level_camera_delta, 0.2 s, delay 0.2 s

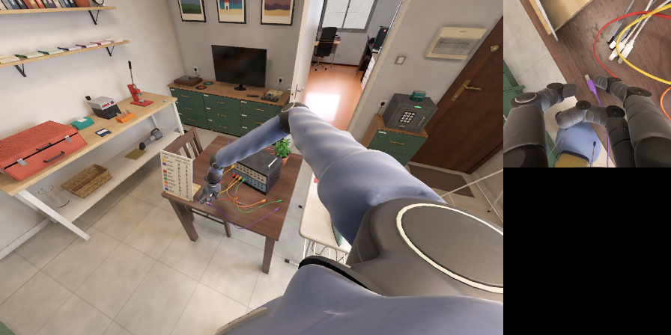R -274 930 670, -30 95 4, 81 22 55, 3, tips 0 -28 169, 15 21 178, -15 -25 119. Base. Camera 1733, 0 69 72, 100 0 0

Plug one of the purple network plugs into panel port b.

R512493492522505530499t500500500i500500500m500500500 B500500501
